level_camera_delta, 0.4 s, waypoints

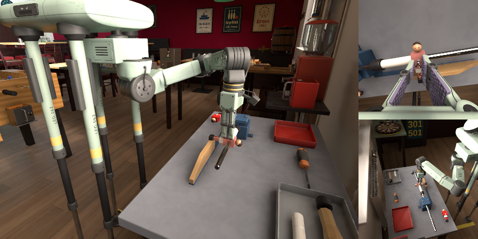R 172 298 640, 1 100 0, -57 1 -82, 16. Base. Camera 1177, 0 36 93, 100 1 0

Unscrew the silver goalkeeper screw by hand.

R505500503501613500500 B500500500
